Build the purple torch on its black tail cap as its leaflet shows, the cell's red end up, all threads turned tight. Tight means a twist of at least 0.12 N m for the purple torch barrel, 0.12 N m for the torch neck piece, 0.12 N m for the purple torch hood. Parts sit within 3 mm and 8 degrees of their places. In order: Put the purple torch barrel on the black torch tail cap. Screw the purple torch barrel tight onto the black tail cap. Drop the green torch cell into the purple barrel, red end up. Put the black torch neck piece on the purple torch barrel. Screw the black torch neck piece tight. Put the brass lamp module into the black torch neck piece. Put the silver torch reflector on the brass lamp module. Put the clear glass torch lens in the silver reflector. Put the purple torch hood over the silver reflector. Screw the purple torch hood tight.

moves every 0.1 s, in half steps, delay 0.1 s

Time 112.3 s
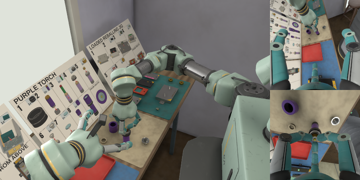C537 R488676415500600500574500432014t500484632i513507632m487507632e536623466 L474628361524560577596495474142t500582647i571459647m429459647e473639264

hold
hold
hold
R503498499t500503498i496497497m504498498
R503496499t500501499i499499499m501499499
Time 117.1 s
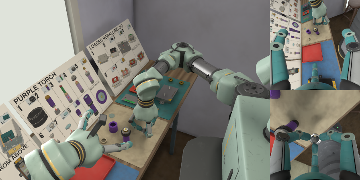C537 R507677417499600500597501477026t500479632i518511632m481511632e548622473 L474628361524560577596495474142t500582647i571459647m429459647e473639264

R401452492501432498500
R408482492500444500500
R428502495500456500500
R455508495499470502500
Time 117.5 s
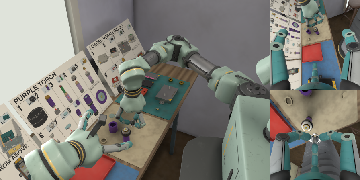C537 R494668416501600500599499514026t500479632i518511632m481511632e540614468 L474629361524560577596495474142t500582647i571459647m429459647e473639264

R477506499
hold
R498500499
hold
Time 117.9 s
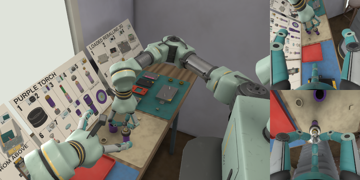C537 R488669415500600500596500526026t500479632i518511632m481511632e537613466 L474628361524560577596495474142t500582647i571459647m429459647e473639264

hold
R503498499
hold
R503502499
R503506499
R503510499
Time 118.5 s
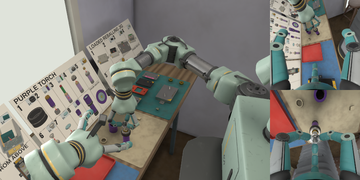C537 R488669415500600500596500526026t500479632i518511632m481511632e537613466 L474628361524560577596495474142t500582647i571459647m429459647e473639264

R503514499
R503512499
R503508499
hold
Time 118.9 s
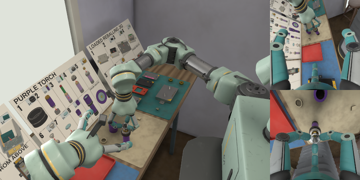C537 R488672415500600500596500526026t500479632i518511632m481511632e537615466 L474629361524560577596495474142t500582647i571459647m429459647e473639264

R503500499
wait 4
Rt500501499i498499499m502499499
R503496499t500499500i501500500m499500500
R503494499t500498500i502501500m498501500
R500490500500502500500t500497500i503502500m497502500
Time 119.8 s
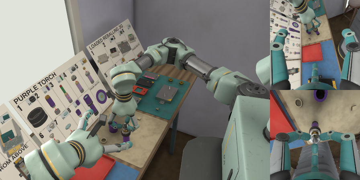C537 R488672415500600500596500526026t500479632i518511632m481510632e537615466 L474628361524560577596495474142t500582647i571459647m429459647e473639264

R497482508500510500500t500493500i506504500m494504500
R491472520500522500500
R481474551500546500500t500496501i504502501m497502501
R469480580500568500500
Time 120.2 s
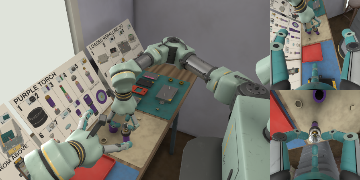C537 R488670416500600500597500523038t500473632i523514632m476514632e537614467 L474629361524560577596495474142t500582647i571459647m429459647e473639264

R458488606500586500500
R451494621500598500500
R448496628502604501500
R448500630502606501500
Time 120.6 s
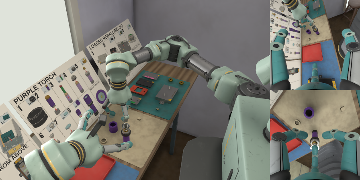C537 R482668430500600499599500484041t500471633i525514633m475514633e541614469 L474628361524560577596495474142t500582647i571459647m429459647e473639264

R448512628502606501500
R450528623502606501500
R457560602502606501500
R468588576502606501500
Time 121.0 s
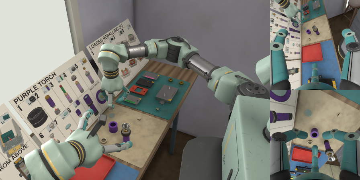C537 R473670449500600500576500435041t500471633i525514633m475514633e541616469 L474628361524560577596495474142t500582647i571459647m429459647e473639264

R482604547502598501500
R492604523502586501500
R499586508502568501500
R502564501502550501500
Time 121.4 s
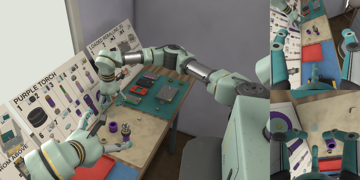C537 R469684459501600500532500405041t500471633i525514633m475514633e539625468 L474629361524560577596495474142t500582647i571459647m429459647e473639264

R503538499501530503500
R501518496499516502500
hold
hold
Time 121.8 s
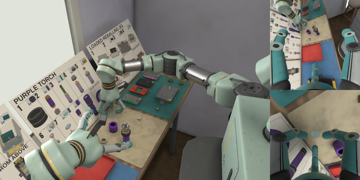C537 R469692460500600500511500401041t500471633i525514633m475514633e540631468 L474628361524560577596495474142t500582647i571459647m429459647e473639264

hold
R503496499
R503498499t500502500i499500500m501500500
R503502499t500504498i496498498m504498498
R503506497t500501500i499499500m501499500
R501510496
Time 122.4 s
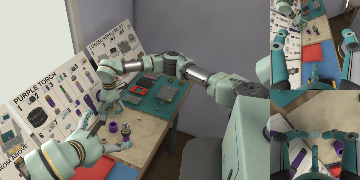C537 R469693460500600500510500401037t500474632i523513632m477513632e540631468 L474628361524560577596495474142t500582647i571459647m429459647e473639264

R501512496
R501514496
R501514496
R501512496
